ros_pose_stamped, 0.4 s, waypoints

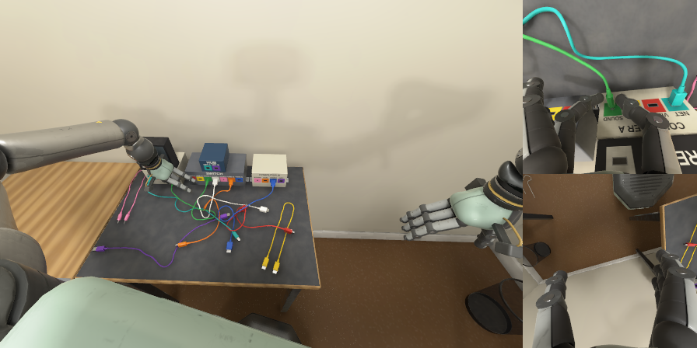R 424 -330 276, 0 0 -100, 0 100 0, 126, tips 0 -75 145, 23 74 147, 0 74 147, -23 74 147. L 546 522 56, 22 3 -97, -2 100 2, 16, tips 0 18 145, 23 -94 136, 0 -16 146, -23 -96 135. Base. Camera 131 21 700, 64 17 -75, 25 -97 0
right_pose: {position: {x: 0.4242, y: -0.3295, z: 0.2757}, orientation: {x: 0.000, y: -1.000, z: 0.001, w: 0.001}}
right_gripper: {position: 0.1261}
right_thumb: {thumb_x: 0.0000, thumb_y: -0.0753, thumb_z: 0.1451}
right_index: {index_x: 0.0230, index_y: 0.0737, index_z: 0.1467}
right_middle: {middle_x: 0.0000, middle_y: 0.0737, middle_z: 0.1467}
right_ring: {ring_x: -0.0230, ring_y: 0.0737, ring_z: 0.1467}
left_pose: {position: {x: 0.5462, y: 0.5218, z: 0.0560}, orientation: {x: -0.010, y: 0.993, z: 0.011, w: 0.113}}
left_gripper: {position: 0.0164}
left_thumb: {thumb_x: 0.0000, thumb_y: 0.0177, thumb_z: 0.1449}
left_index: {index_x: 0.0230, index_y: -0.0944, index_z: 0.1355}
left_middle: {middle_x: 0.0000, middle_y: -0.0164, middle_z: 0.1464}
left_ring: {ring_x: -0.0230, ring_y: -0.0962, ring_z: 0.1348}
base: {forward: 0.0000, left: 0.0000, turn_left: 0.000}

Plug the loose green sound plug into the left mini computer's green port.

right_pose: {position: {x: 0.4244, y: -0.3296, z: 0.2755}, orientation: {x: 0.000, y: -1.000, z: 0.000, w: 0.001}}
right_index: {index_x: 0.0230, index_y: 0.0736, index_z: 0.1468}
right_middle: {middle_x: 0.0000, middle_y: 0.0736, middle_z: 0.1468}
right_ring: {ring_x: -0.0230, ring_y: 0.0736, ring_z: 0.1468}
left_pose: {position: {x: 0.5478, y: 0.5237, z: 0.0518}, orientation: {x: -0.042, y: 0.993, z: 0.004, w: 0.114}}
left_gripper: {position: 0.0169}
left_thumb: {thumb_x: 0.0000, thumb_y: 0.0181, thumb_z: 0.1450}
left_index: {index_x: 0.0230, index_y: -0.1019, index_z: 0.1295}
left_middle: {middle_x: 0.0000, middle_y: -0.0166, middle_z: 0.1464}
left_ring: {ring_x: -0.0230, ring_y: -0.1017, ring_z: 0.1296}
base: {forward: 0.0002, left: 0.0000, turn_left: 0.000}
